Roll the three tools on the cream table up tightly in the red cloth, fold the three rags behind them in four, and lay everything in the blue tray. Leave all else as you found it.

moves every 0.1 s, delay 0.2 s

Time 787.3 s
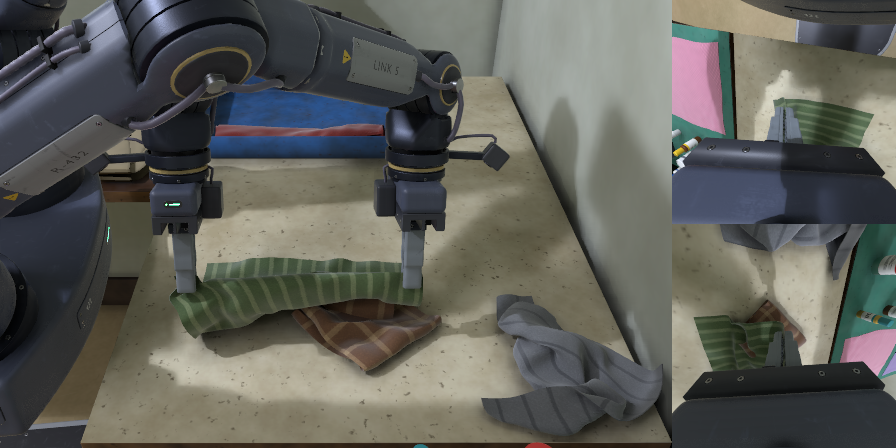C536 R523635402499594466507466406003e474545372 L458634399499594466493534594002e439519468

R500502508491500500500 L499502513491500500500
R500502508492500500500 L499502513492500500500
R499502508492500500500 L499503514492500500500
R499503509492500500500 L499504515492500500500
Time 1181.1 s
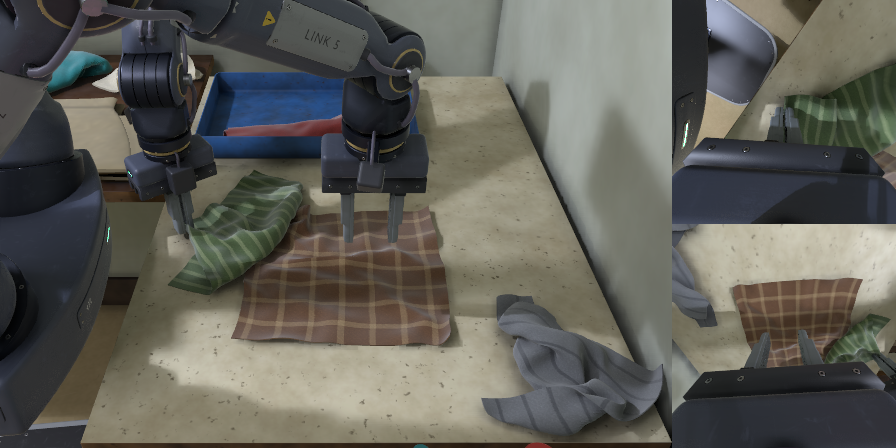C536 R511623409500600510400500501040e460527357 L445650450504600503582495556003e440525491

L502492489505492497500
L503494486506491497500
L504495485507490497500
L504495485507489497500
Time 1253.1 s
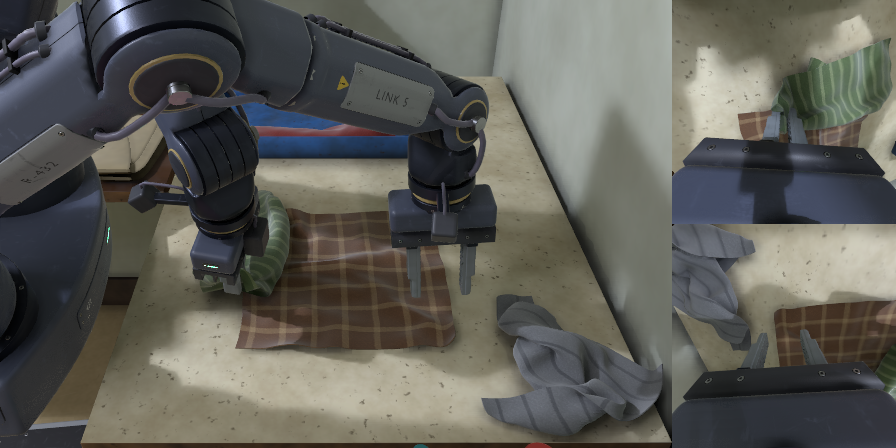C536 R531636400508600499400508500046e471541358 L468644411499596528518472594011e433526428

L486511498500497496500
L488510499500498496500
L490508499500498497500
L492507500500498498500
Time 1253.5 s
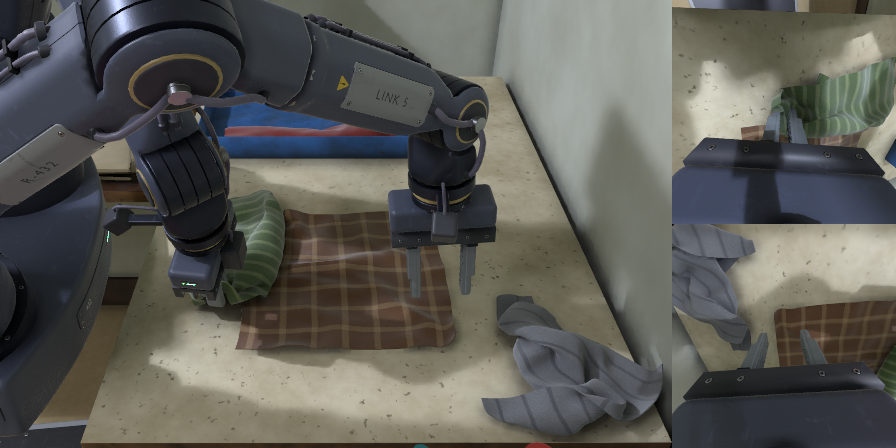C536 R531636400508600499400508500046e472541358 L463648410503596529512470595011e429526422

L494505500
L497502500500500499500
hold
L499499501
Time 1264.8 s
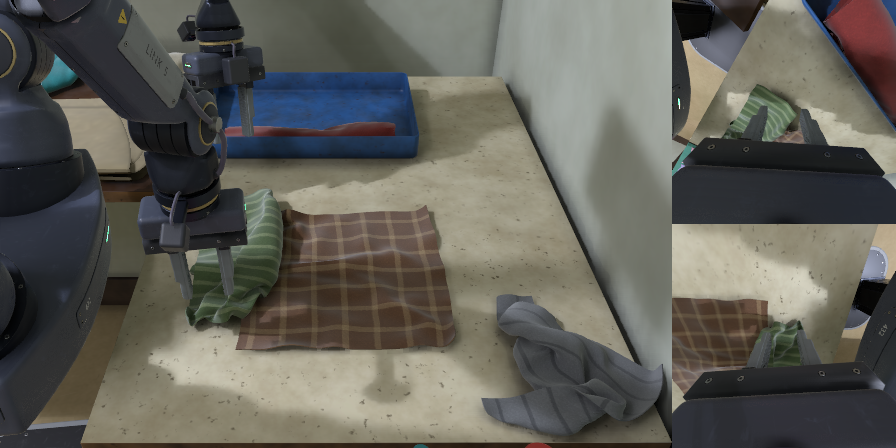C536 R461639403502600504401503488037e447517356 L461630480505596474582510556047e409512496

R492509502498498501500 L497503504499513497500
R493508502498499501500 L498503503499512497500
R494506501 L498502502499509498500
R496503500499500501500 L498501501499505498500
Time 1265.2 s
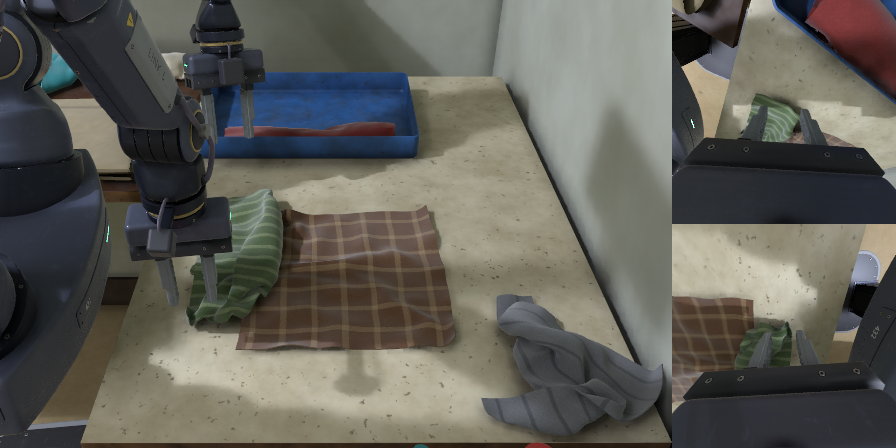C536 R457644404501600501401501486034e450519362 L460632482505596471592507538047e410513498

R497501500500500501503 L498500500500503499500
R499500500500500500500
hold
hold
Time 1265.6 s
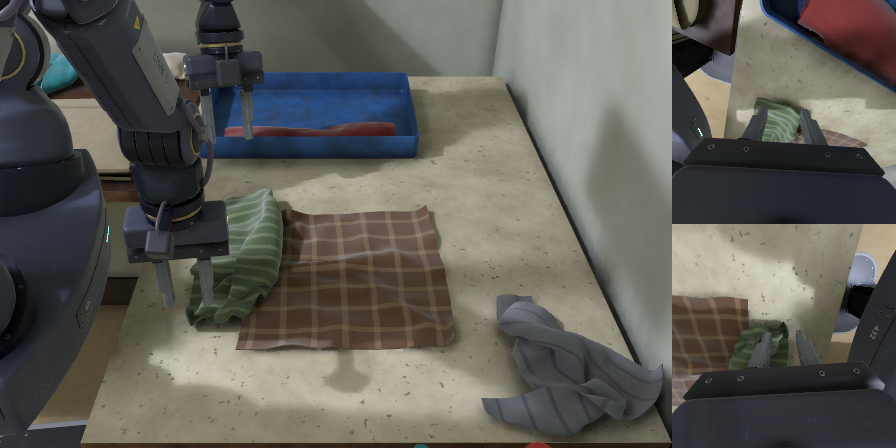C536 R456644404500600500401500486034e450519363 L460632482505595470594506534047e410514499

R499500500500500500503
R499500500500500500497
hold
hold
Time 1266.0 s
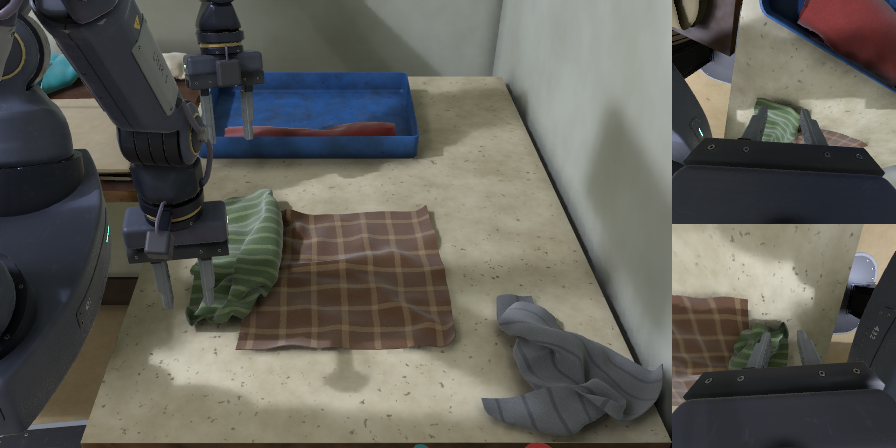C536 R456644404500600500401500486037e450519363 L460632483505595470594506534047e410514499

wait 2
R499500498
hold
R500500499500500500503
hold
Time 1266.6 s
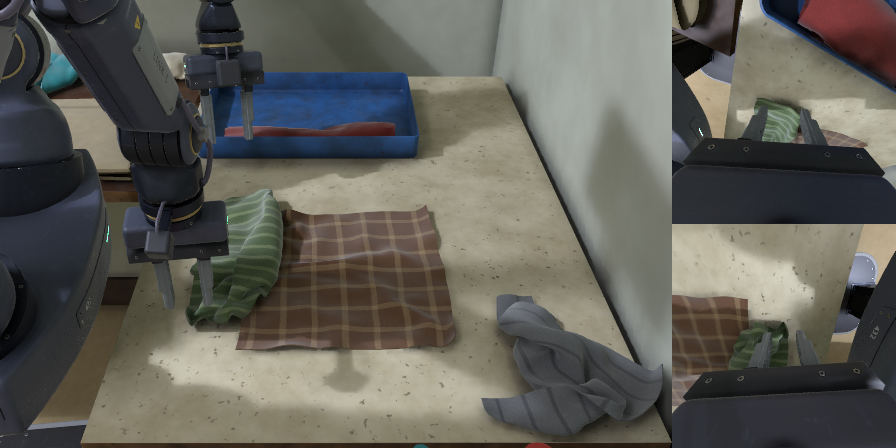C536 R456644404500600500401500486034e450519363 L460632483505595470594506534047e410514499

hold
R499499499
R499499499500500500497
hold
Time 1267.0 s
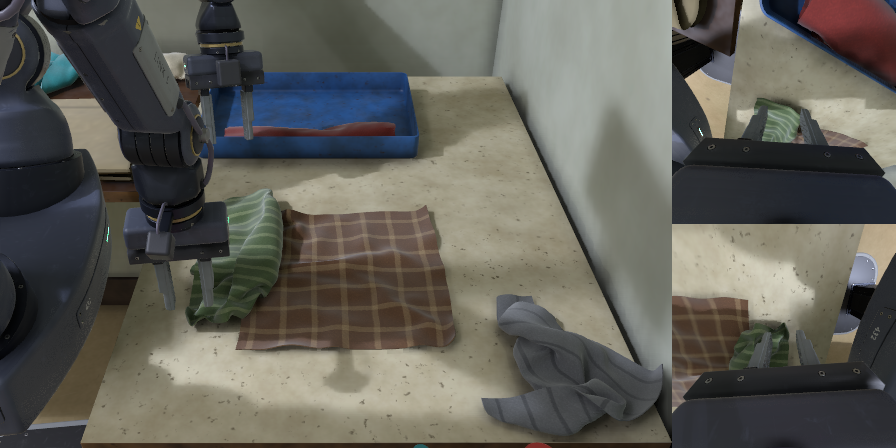C536 R456645404500600500401500486037e451519363 L460632483505595470594506534047e410514499

hold
R499501499
R499503499
R499505500
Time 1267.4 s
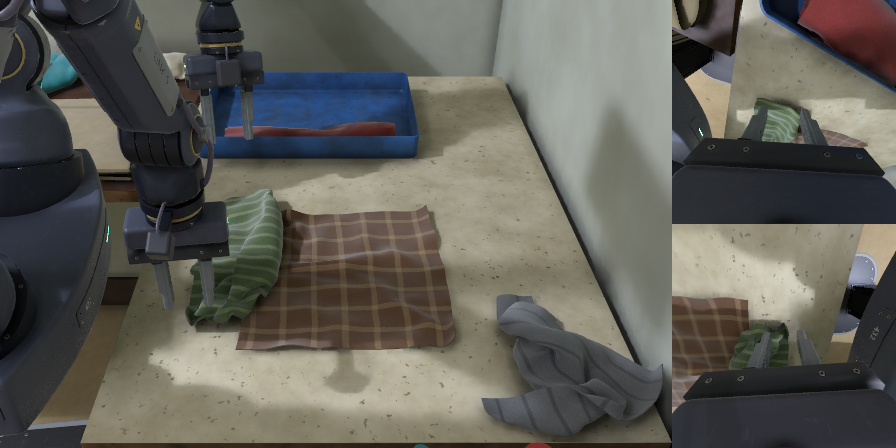C536 R456644404500600500401500486032e451519363 L460632483505595470594506534047e410514499

R499507500
R499510500
R499511499
R500511499
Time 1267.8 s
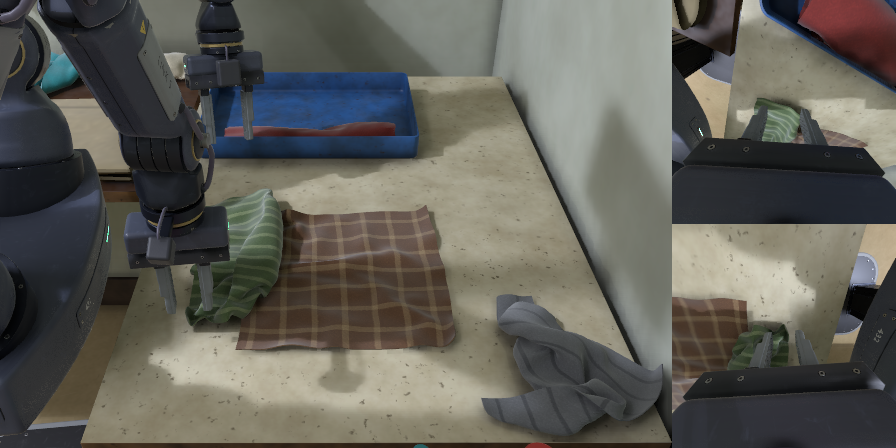C536 R456647404500600500401500486032e453521366 L460632483505595470594506534047e410514499

R500509500
R499506500
R499504500
hold
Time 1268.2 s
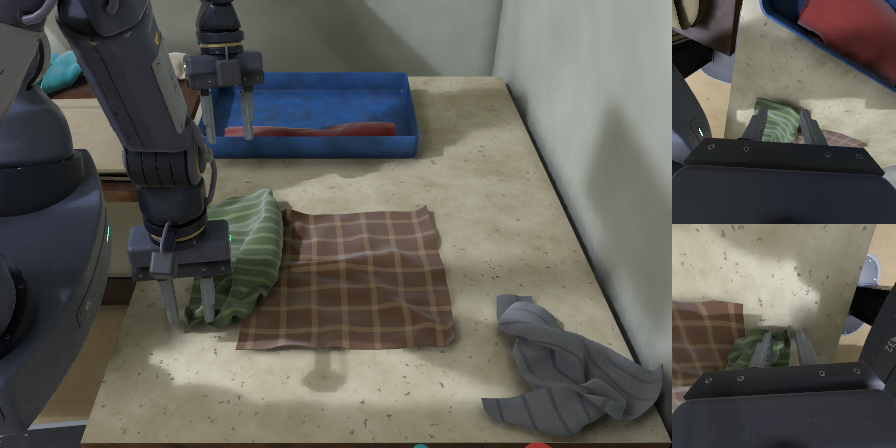C536 R456651404500600500401500486032e455523370 L460632483505595470594506534047e410514499

hold
hold
R499500499
R499501499
R499502499
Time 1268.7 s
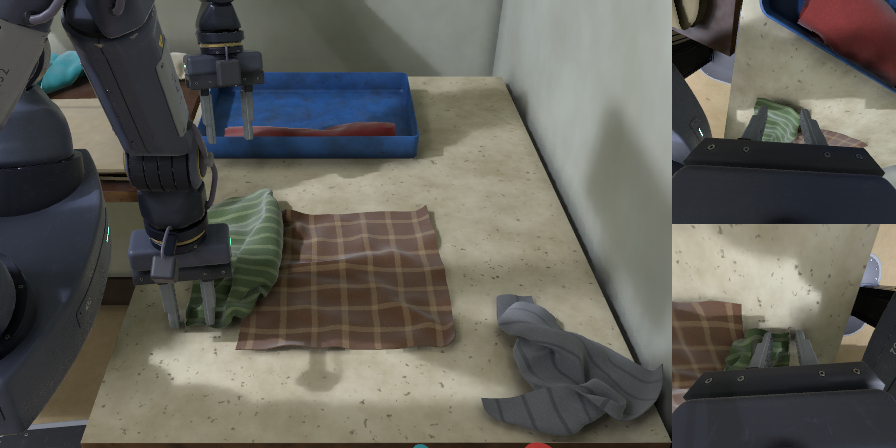C536 R456652404500600500401500486032e455523370 L460632483505595470594506534047e410514499

hold
R499502500
R499502500
R499502500
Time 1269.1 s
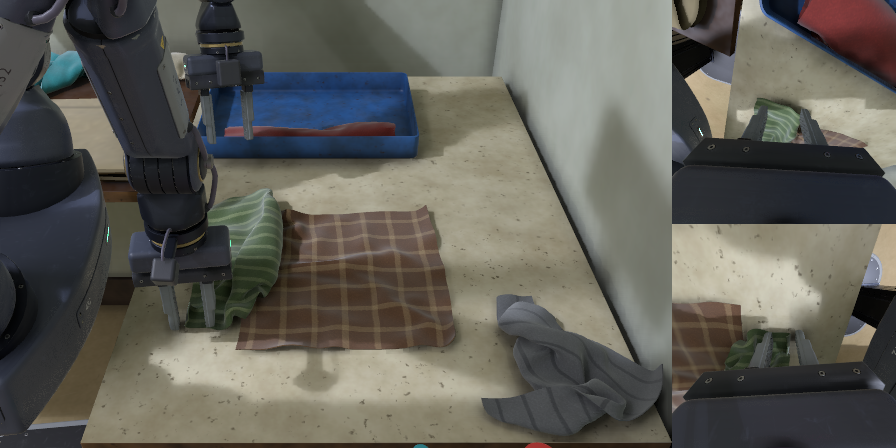C536 R456653404500600500401500486032e455523371 L460632483505595470594506534047e410514499

R499502499500499500500
hold
hold
R499502500500500500503
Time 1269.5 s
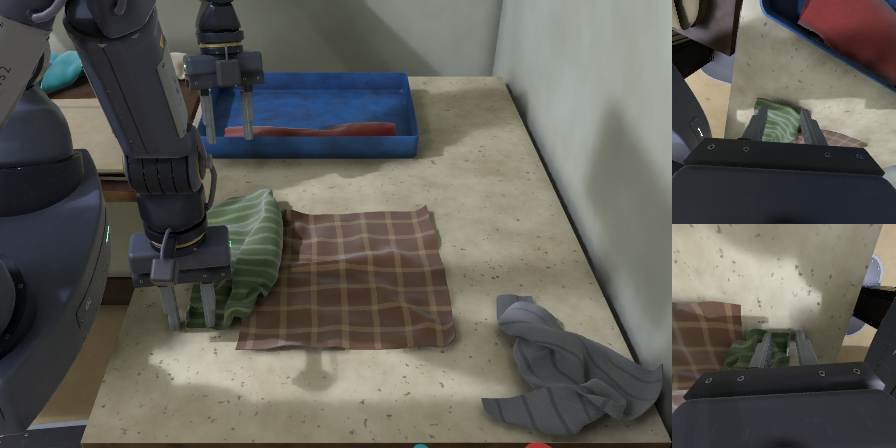C536 R456653404501600500401500486032e455523372 L460632483505595470594506534047e410514499

R499502500500500500503
R499501499500500500503
R499501499500500501503
R499502499500500501497
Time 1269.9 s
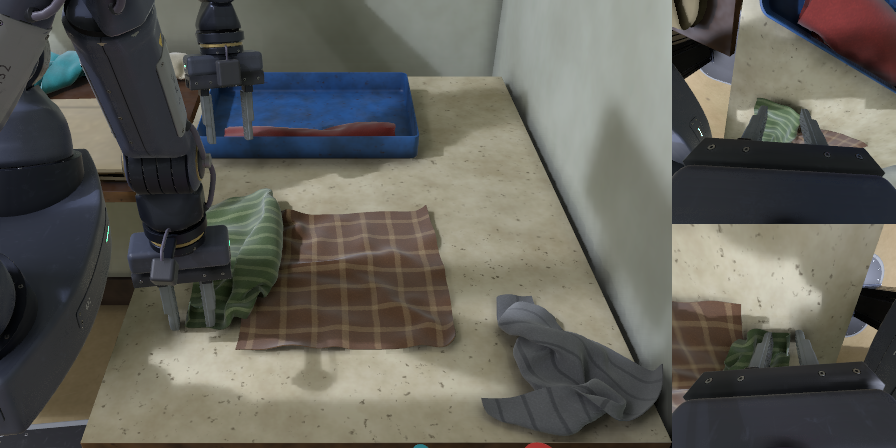C536 R456653404501600500401501485033e455523372 L460632483505595470594506534047e410514499

hold
hold
hold
hold
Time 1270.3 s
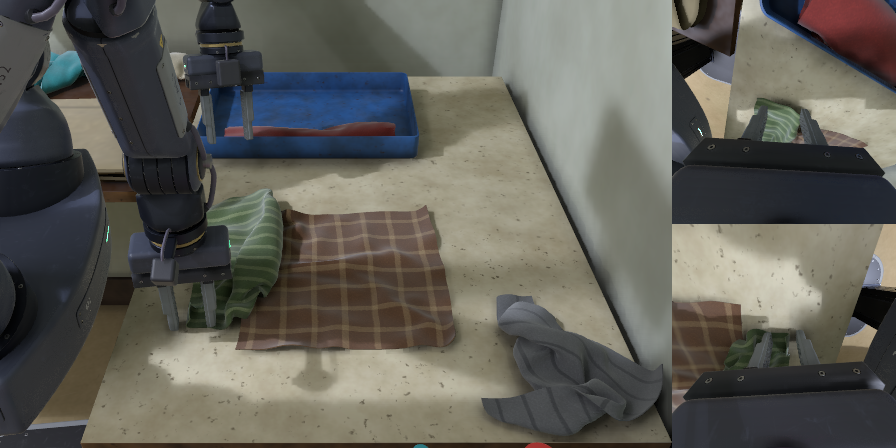C536 R456653404501600500401501485030e455523372 L460632483505595470594506534047e410514499

hold
R499502499500500500493
hold
R499501499500500501493
hold
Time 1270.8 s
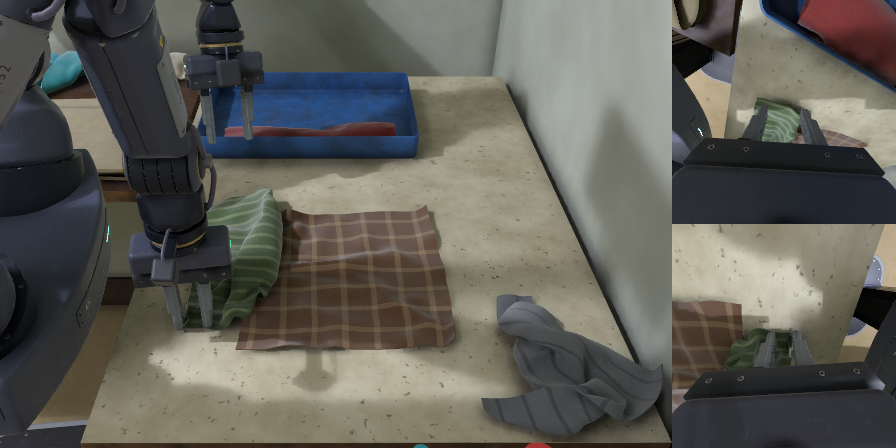C536 R456653404501600500401501485017e455523372 L460632483505595470594506534047e410514499

R499502499500500500493
R499502499500500500500
R499502499500500500496
hold
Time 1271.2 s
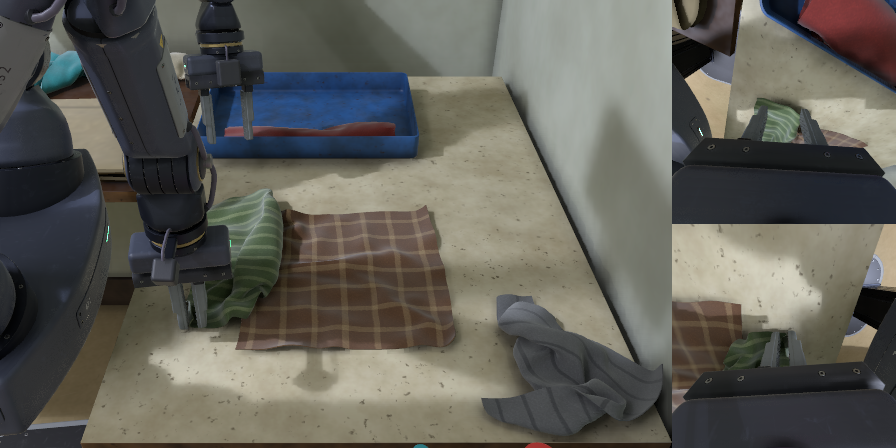C536 R456653404501600500401501485011e455523372 L460632483505595470594506534047e410514499

R499502499500500500497
hold
hold
R499502498
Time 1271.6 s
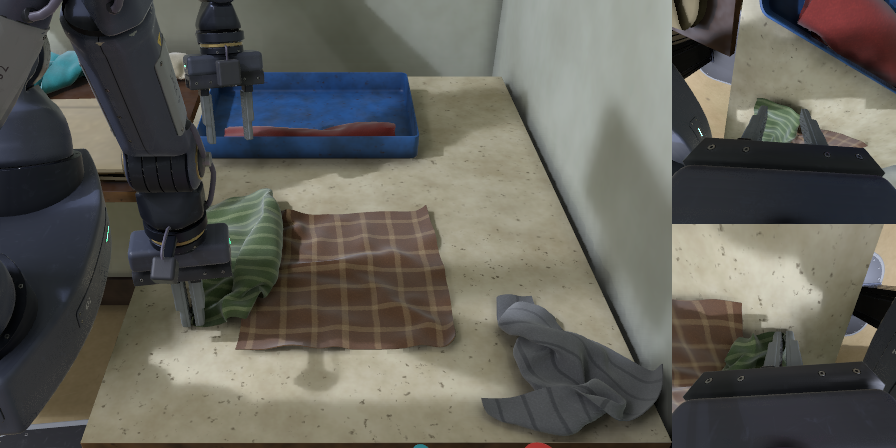C536 R456652404501600501401501485004e455523371 L460632483505595470594506534047e410514499

R499502498499500501497
hold
hold
hold
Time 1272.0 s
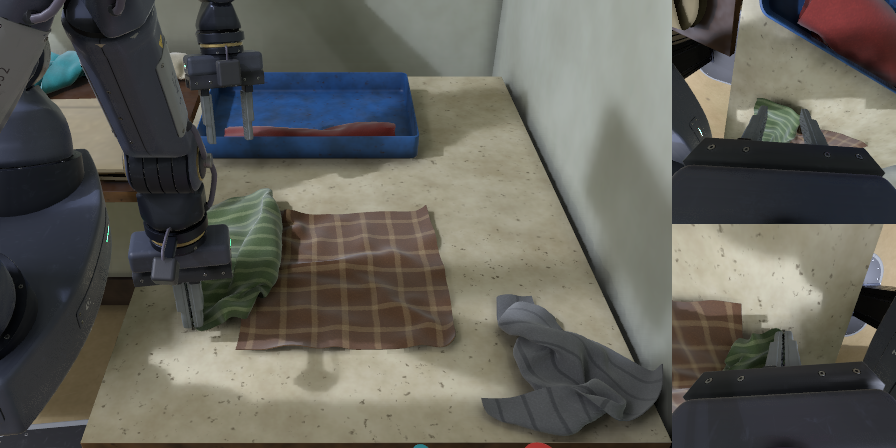C536 R456653404500600500401500485002e455523371 L460632483505595470594506534047e410514499

R499501499500500500504
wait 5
L499500499500500500494
L498501497501500500500
L497502494502501500500
L495504490504503499504
L494507485506505499500
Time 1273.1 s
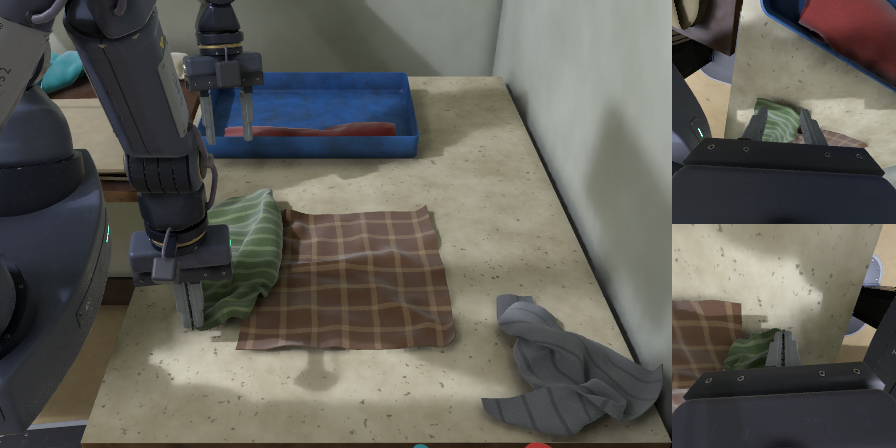C536 R456653404500600500401500485002e455523371 L459633482504596471594506534041e410513499

L492510481508506500500
L491511479509506500500
L490511478509506500500
L490511478509507500500
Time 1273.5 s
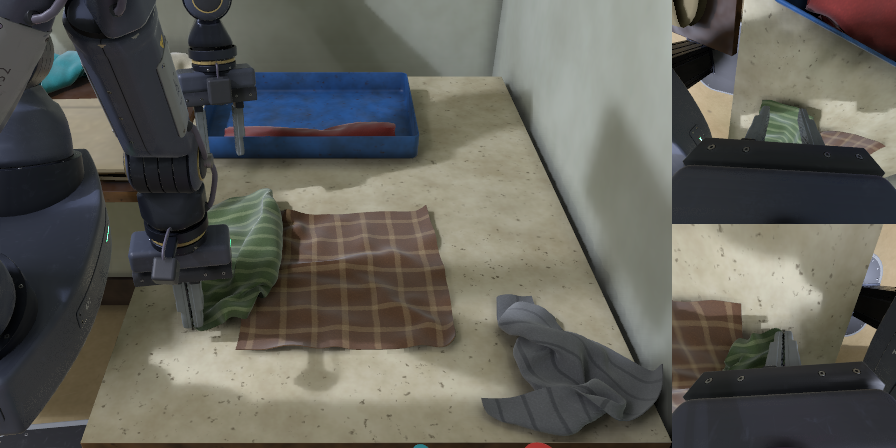C536 R456653404500600500401500485002e455523371 L457637475503598481596502527041e414513495

L491512480508507500500
R499501499 L493512482507505500500
L494514486506504500500
L496514490505503500500
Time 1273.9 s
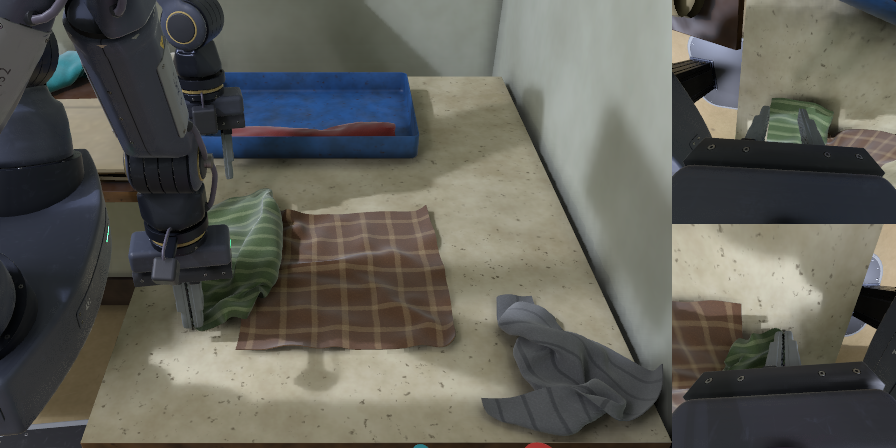C536 R456653404500600500401500485002e455523371 L453642467502600492598499519041e422513486

L497515494504502501500
R499501499 L498515496503501501500
L499514497
L499512498502501500500
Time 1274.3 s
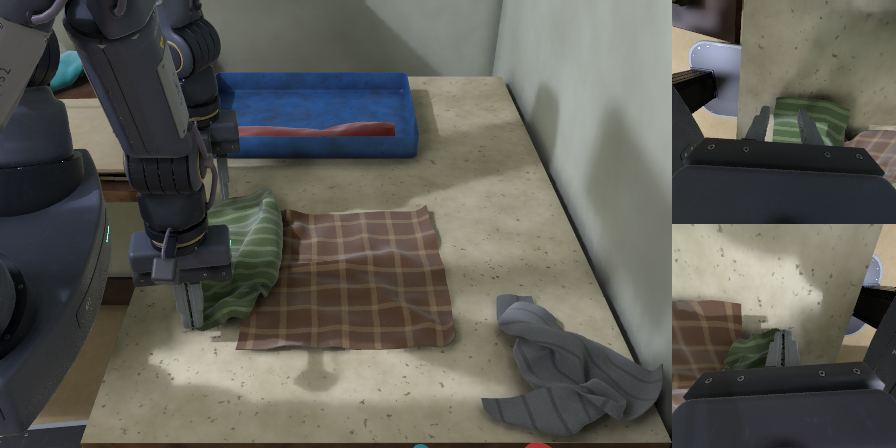C536 R456653404500600500401500485002e455523371 L452648464501600498599500516041e431515477

L499508498
L499504499
L499502499500500500500
hold
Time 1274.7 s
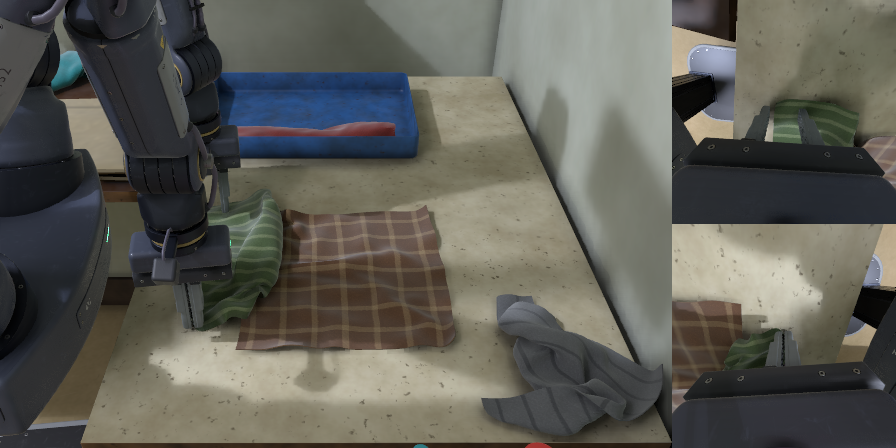C536 R456653404500600500401500485002e455523371 L452652463501600500599499515041e436517472

hold
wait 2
L499501500
hold
L499502500
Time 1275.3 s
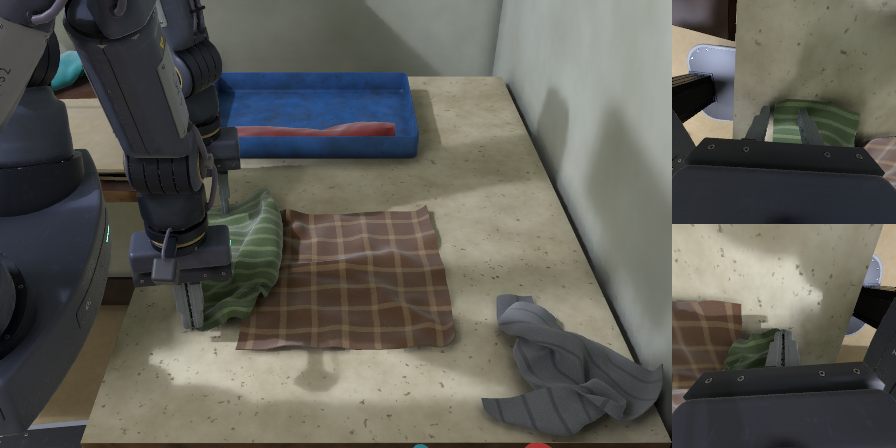C536 R456653404500600500401500485002e455523371 L452652463500600500599500515041e436517472

L499502500
hold
hold
hold
hold
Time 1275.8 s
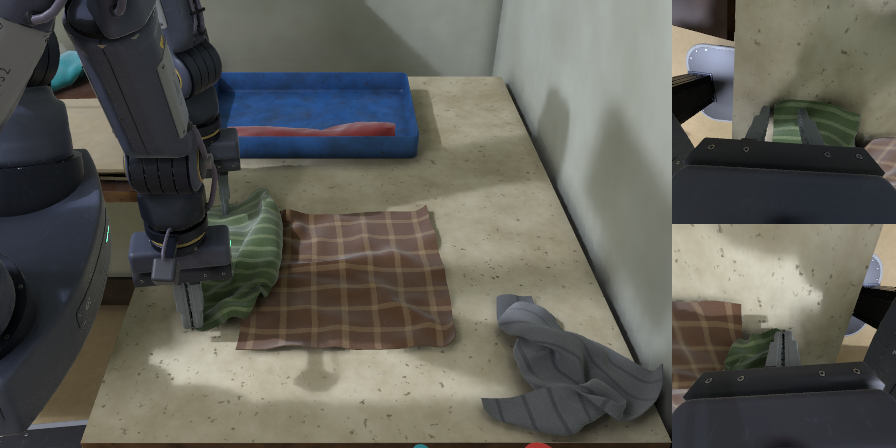C536 R456653404500600500401500485002e455523371 L452653463501600500599499515040e437518471

hold
L499501500500500501493
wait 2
L499501500500500500504
L499501500500500500496
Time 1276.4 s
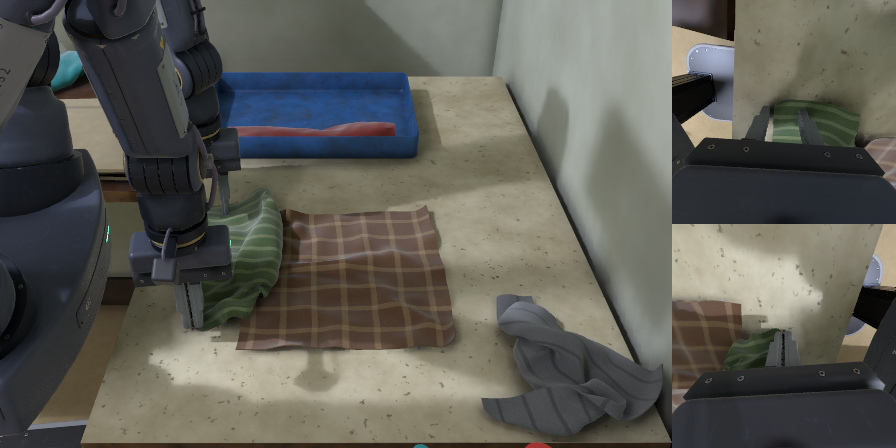C536 R456653404500600500401500485002e455523371 L452653463501600500599499515034e436518472

hold
L498502500
hold
hold
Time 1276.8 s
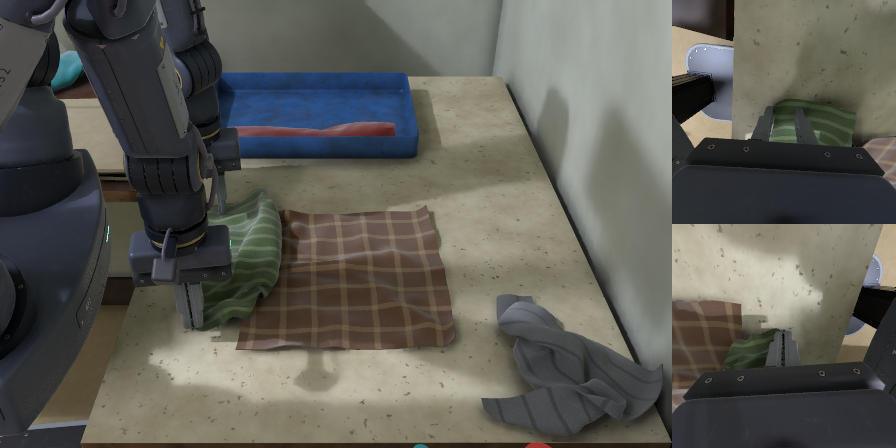C536 R456653404500600500401500485002e455523371 L452653463501600500599499515030e437518472

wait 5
L499501500501500501493
L499502500
hold
L498502500500500501504
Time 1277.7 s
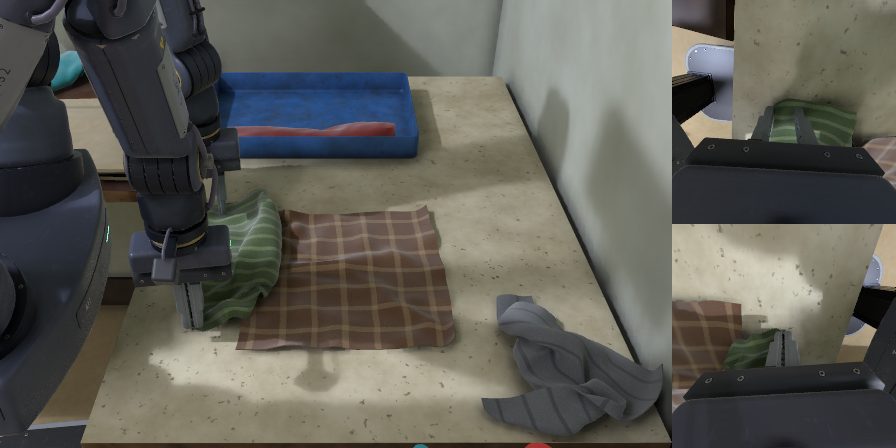C536 R456653404500600500401500485002e455523371 L452653463501600500599499514030e437518471

L498501500500500501493
hold
L498502500
L498502500500500501504
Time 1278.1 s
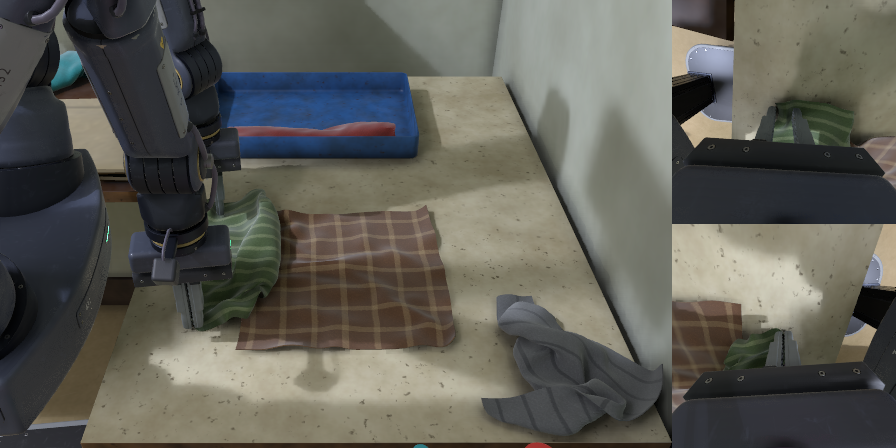C536 R456653404500600500401500485002e455523371 L452653463501600500599499514024e436518471

L498502500500500501493
hold
hold
L499501500500500500493
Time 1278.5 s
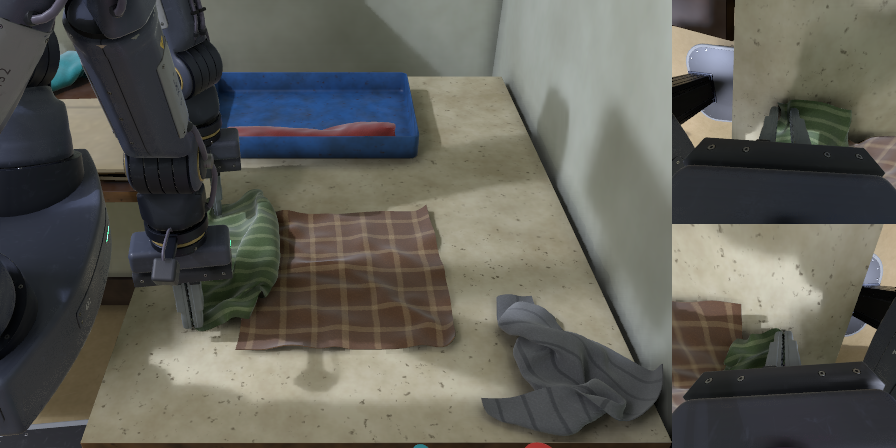C536 R456653404500600500401500485002e455523371 L452653463501600500599499514018e437518472

L498501500500500500497
L498502500
hold
hold
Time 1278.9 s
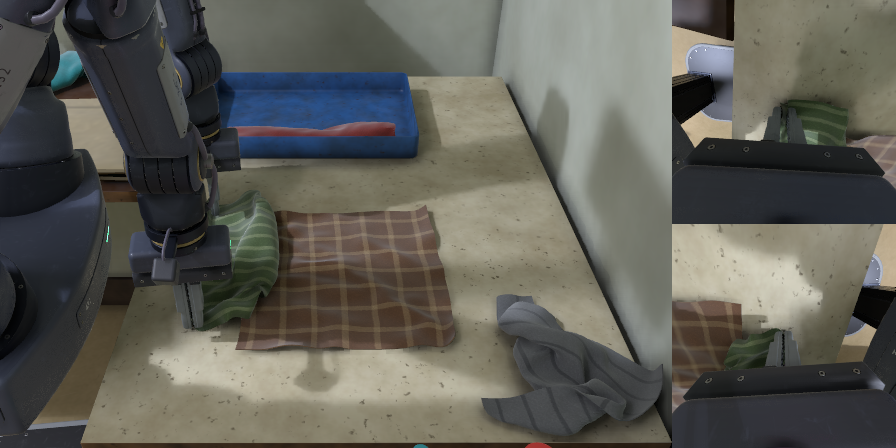C536 R456653404500600500401500485002e455523371 L452653463501600500599499514009e436518472

L499502500501500501497
hold
hold
L499502500500500500504
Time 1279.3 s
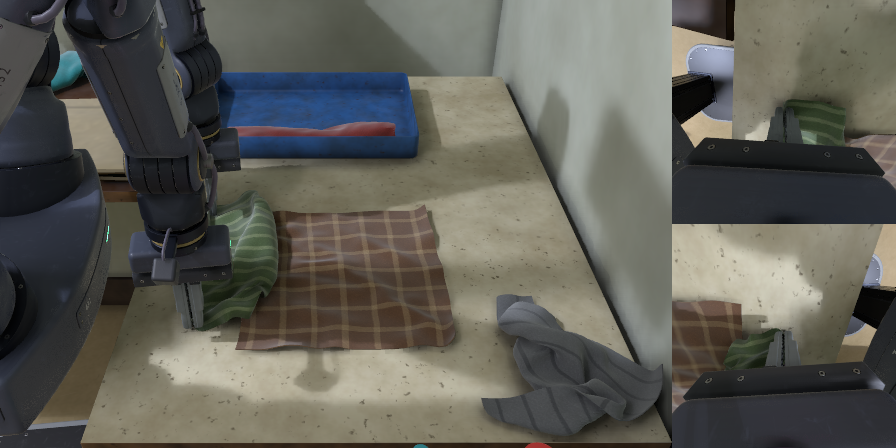C536 R456653404500600500401500486002e455523371 L452653463501600500599499514003e437518471

hold
L499501500
hold
hold
L499502500
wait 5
R499499499 L499499500
R500496499 L499497500
R500492499500501500500 L500492500500501501500
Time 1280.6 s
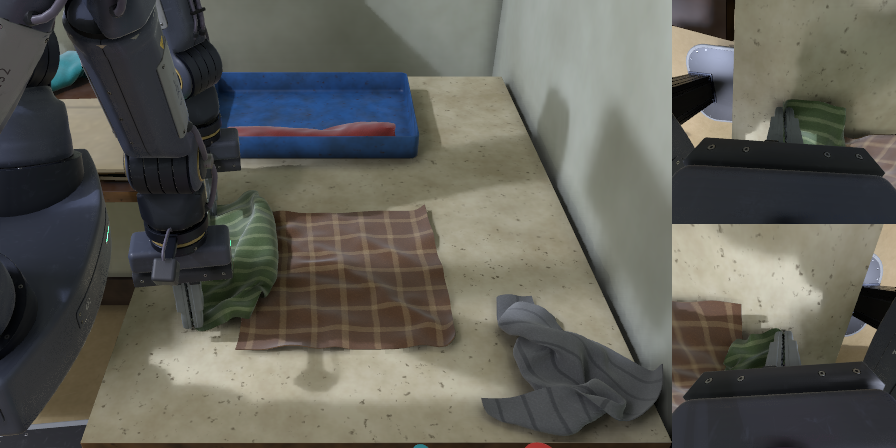C536 R456653404500600500401500485002e455523371 L452652463501600500599499514003e436518472

R501487500500502500500 L501487501
R503482500 L503482502500502501500
R506480501500501500500 L506481502500502501500
R510478501500502501500 L511478502500502501500
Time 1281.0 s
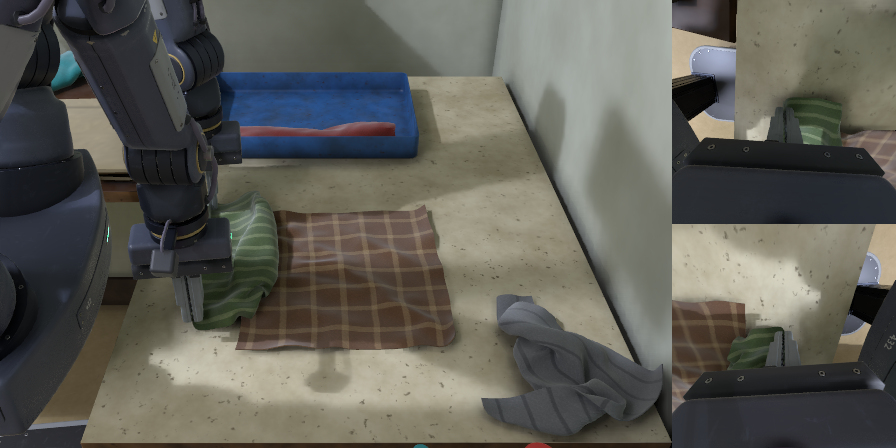C536 R457648404500600500401500487002e453521366 L453648463499600500599501513003e431515476

R513477503500503502500 L514477504500502501500
R516476503500502502500 L516477505500502502500
R518476504500502502500 L519476505500503502500
R520477504500502502500 L521477505500502502500
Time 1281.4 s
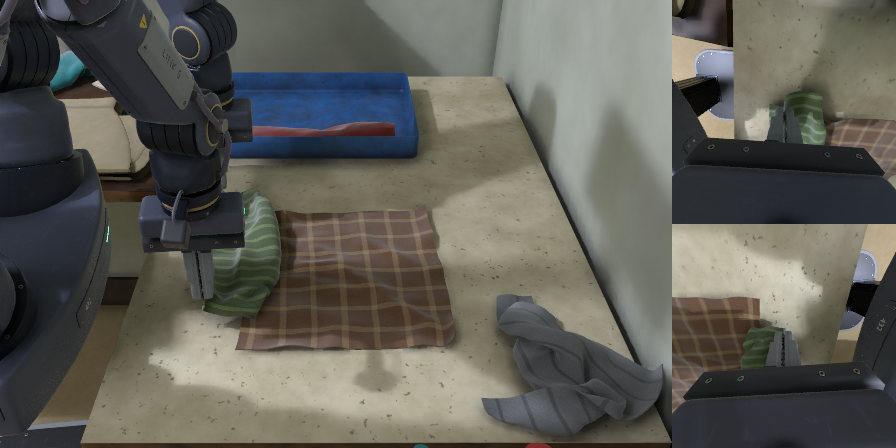C536 R463637405498600500401498490002e449519358 L460638465497600500600503509003e424513482

R522479504500502502500 L522479505500502502500
R524482504500502502500 L524482505500502503500
R527484503499502503500 L527484505500502503500
R529486504 L530486505500501502500
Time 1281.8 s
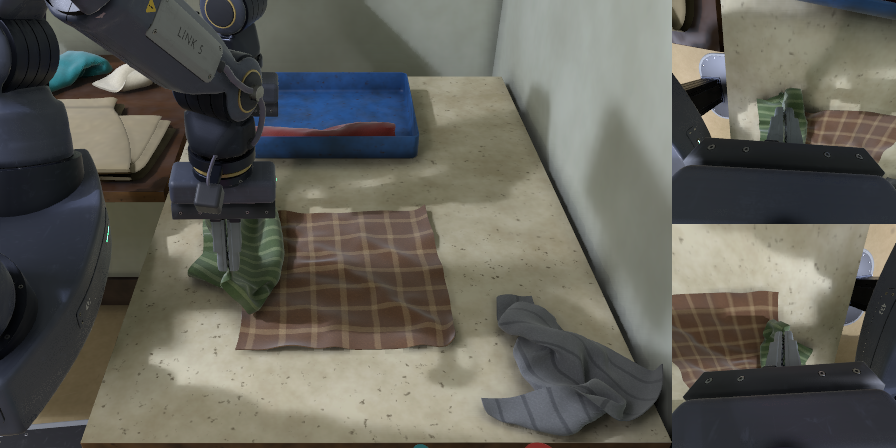C536 R473629407494600500400494493002e449519354 L470629467493600500600507506003e423513484

R531487504500502502500 L532487505500501502500
R531491503500502502500 L531491504500501502500
R530495503500501503500 L530495504500501502500
R530501503500501503500 L530501504500500503500
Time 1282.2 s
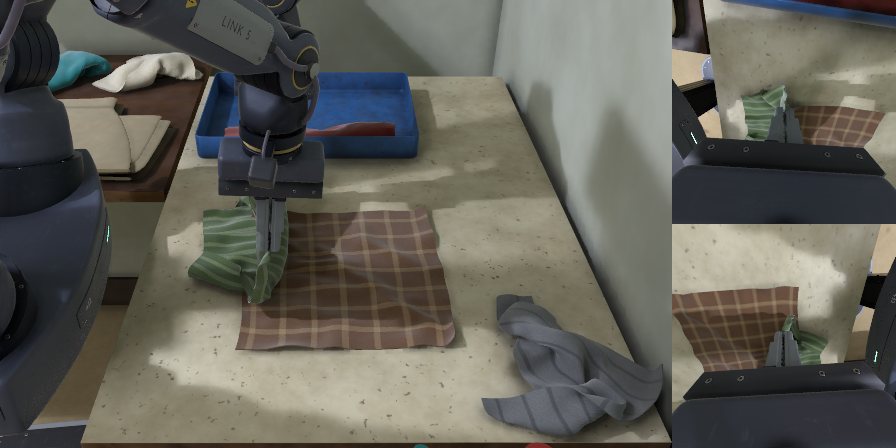C536 R484625408491600500401491495002e453522354 L481625469491600500599509505003e429515484

R529507503500501503500 L529507504500500503500
R528513502500500503500 L528513503500500503500
R527516502500500503500 L528517503500500503500
R526518502500500502500 L528518503500500503500
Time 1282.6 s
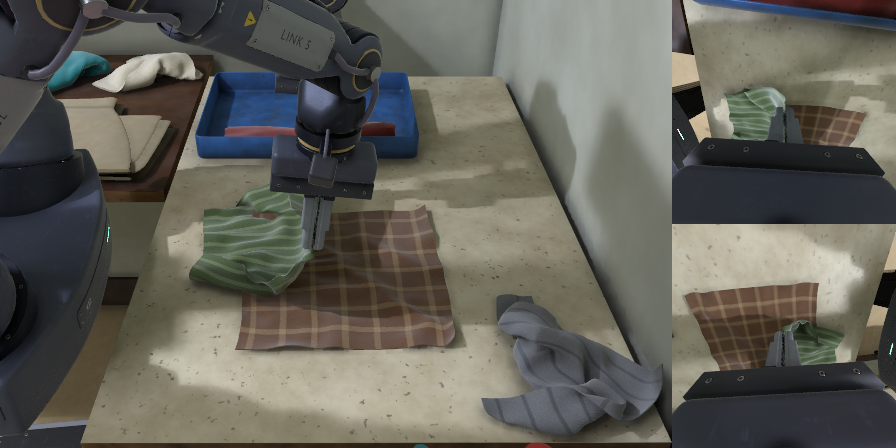C536 R497627409486599500401486496002e462529357 L494627471486599500599514505003e440522483

R526518503500500502500 L527517503500500503500
R524516502500500503500 L524515503500500502500
R521514501 L521514502500500502500
R515509501500500502500 L515510501
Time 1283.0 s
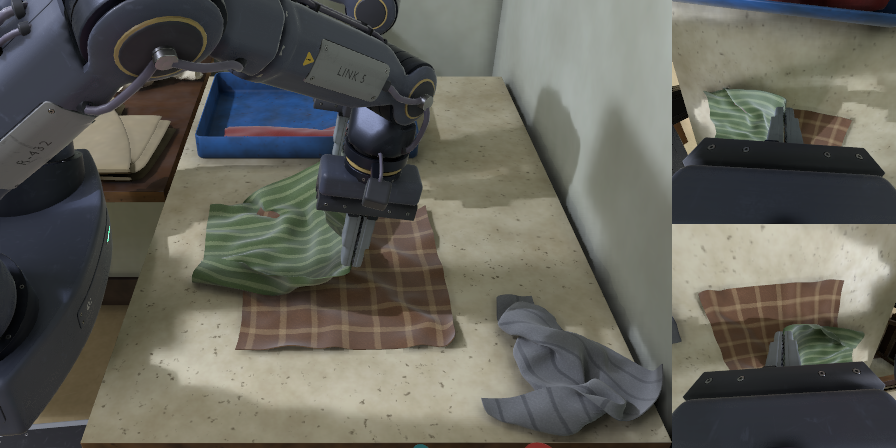C536 R508634410482598500402482496002e470538361 L505635472481598500598519505003e452532481

R509505501 L509506501500500501500
hold
hold
hold
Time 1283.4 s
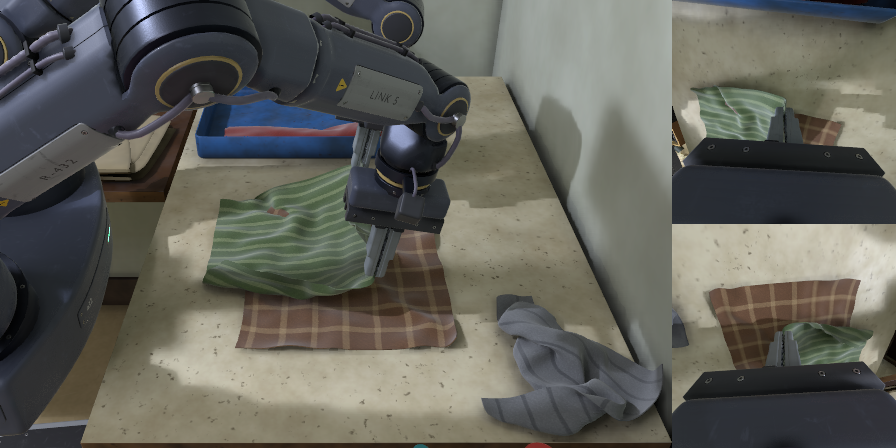C536 R512637410480598500402480496002e473543363 L510638472480598500598520505003e456537480

hold
R499500500
hold
L500500500
R500501500 L501502500
R501503500 L502505500500501500500
R503506499500501500500 L504509500
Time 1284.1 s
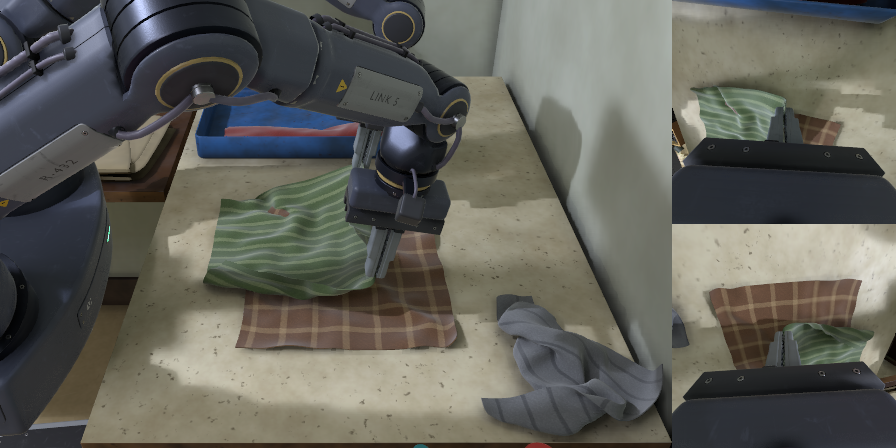C536 R512638410480598500402480496002e473543363 L510638472480598500598520505003e456538480

R504508499 L506512500500501500500
R505510499 L508516500500501500500
R506512500500501500500 L509519500500502500500
R506512499 L509517500
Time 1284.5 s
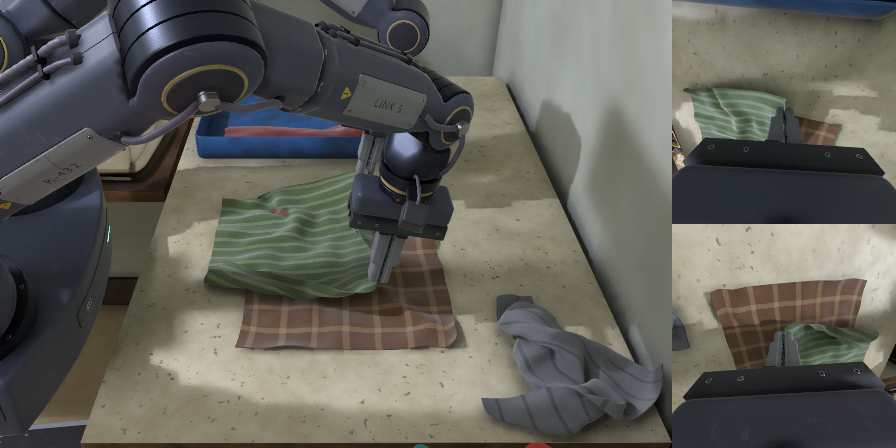C536 R514641410480598500402480497002e475546364 L512642472480598500598520503003e460542480

R505510499 L508514500500502499500
R503506499 L505510500
R501503500 L503506500
hold
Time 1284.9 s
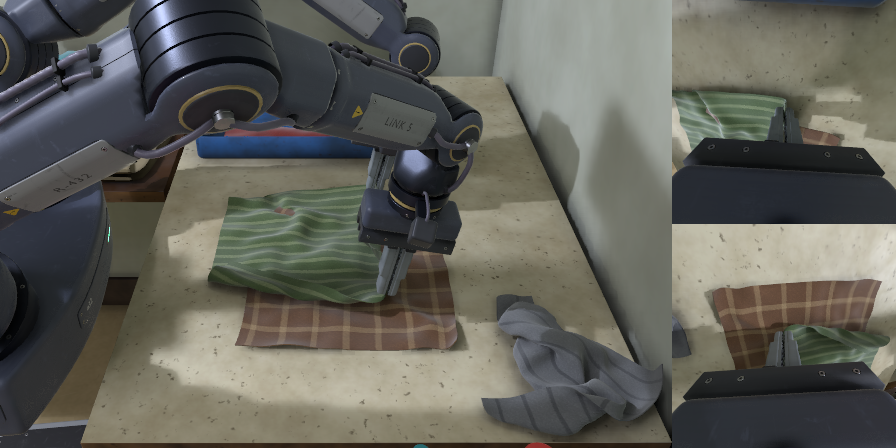C536 R517645410480598500402480497002e477549365 L516650472480598501598520501003e463548479

hold
hold
hold
hold
L499499500500500500527
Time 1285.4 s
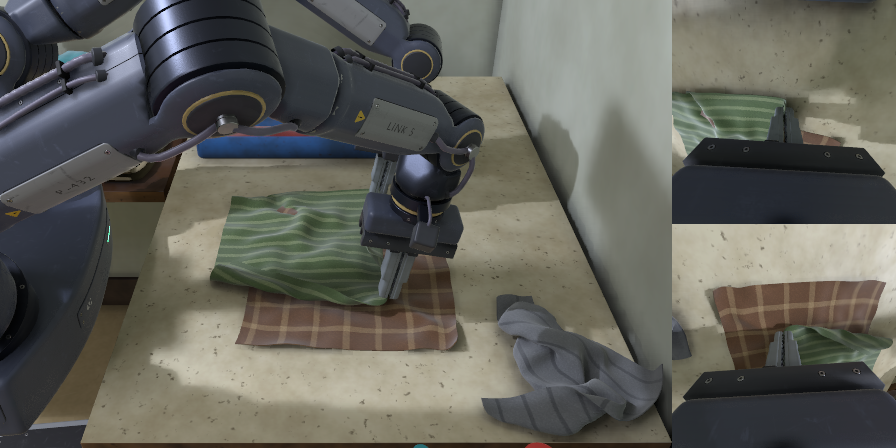C536 R517646410480598500402480497002e477550365 L517650472480598501598520501003e464548479

hold
hold
hold
hold
hold
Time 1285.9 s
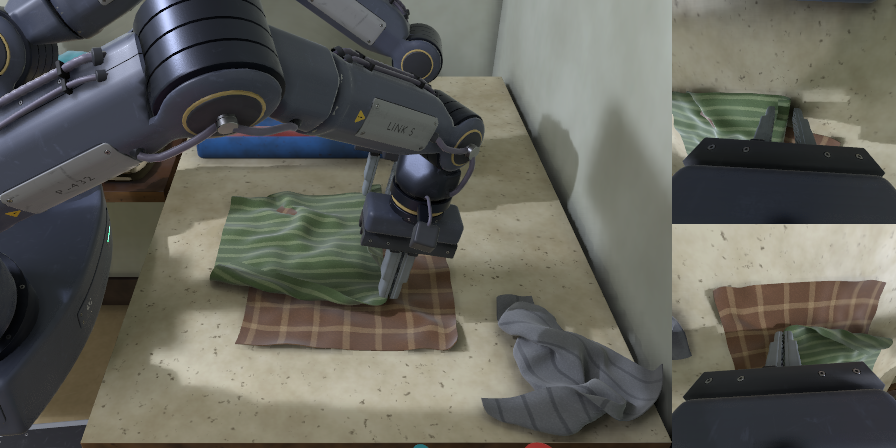C536 R517646410480598500402480497002e477550365 L517650473480598501598520501030e464548479

hold
hold
L500500499
L502499499
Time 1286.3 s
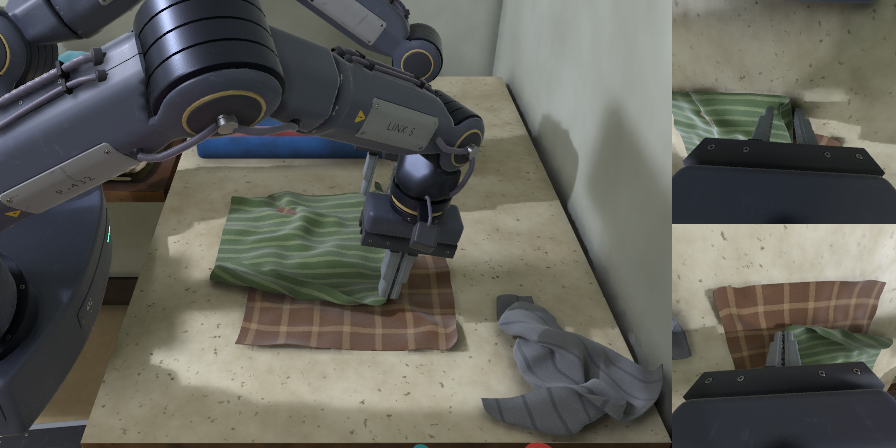C536 R517646410480598500402480497002e477550365 L517650473480598501598520501030e464548479

L505498499500499500500
L508497500
L509496500
L509492500500500499500
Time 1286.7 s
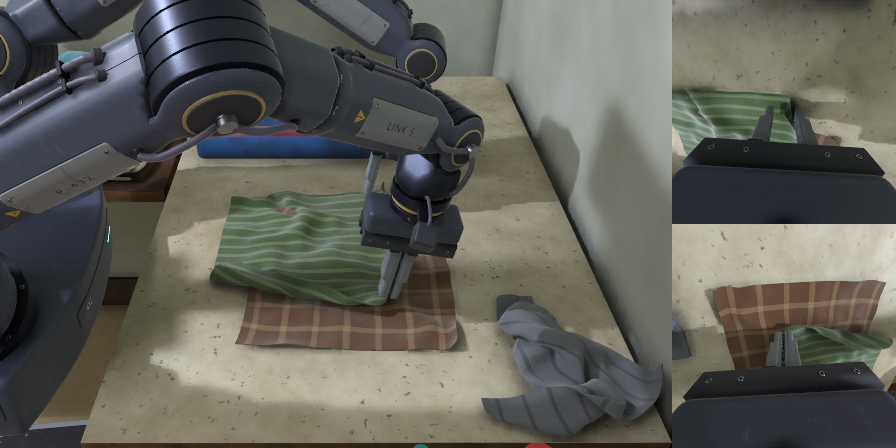C536 R517646410480598500402480497002e477550365 L519650472480598500598520502030e465550479

L508487500500500498500
L505480500500500496500e495490497
L501476499499500495500
L495474498499498494500
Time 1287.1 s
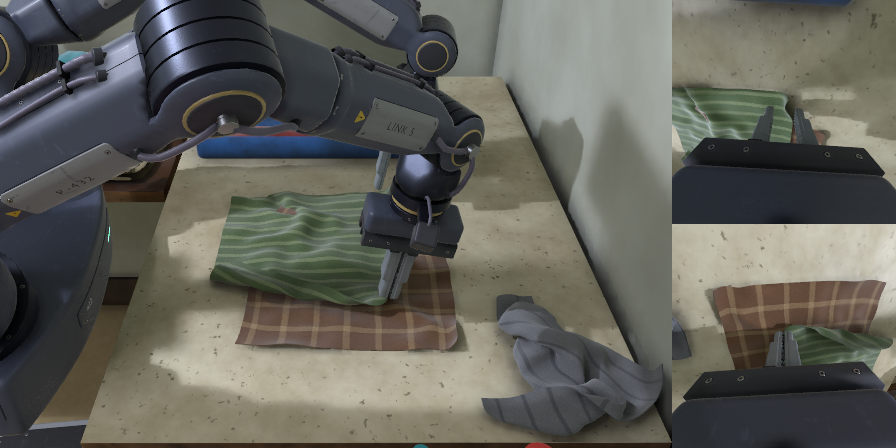C536 R517646410480598500402480497002e477550365 L522645472482598500598518502030e464549478

L488475497500495494500
L481479495499492495500
L474483492498489496500
L469487491498486497500
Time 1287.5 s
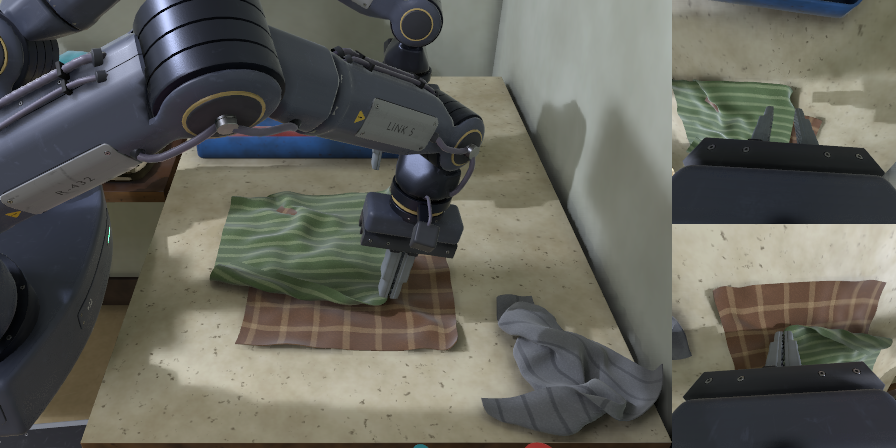C536 R517646410480598500402480497002e477550365 L518636471491600498599509508030e456537479

L467489489498485497500
L467490489498485497500
L467490490498485497500
L466489490498484497500
